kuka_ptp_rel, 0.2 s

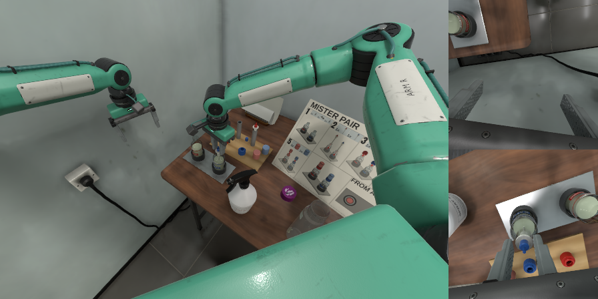R joints 101 33 -117 104 94 -67 -49, 564 -147 143, 0 0 -100, 89 45 0, 28. L joints 101 22 -111 78 105 -75 69, 679 103 205, -2 -3 -100, -29 96 -2, 110. Torso joints 630. Base. Head -18 49. Camera 131 -25 667, 61 -20 -76, -31 -95 0

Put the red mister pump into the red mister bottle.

R: PTP_REL {A1 1.12, A2 0.40, A3 0.82, A4 0.46, A5 1.07, A6 -1.26, A7 -0.25}
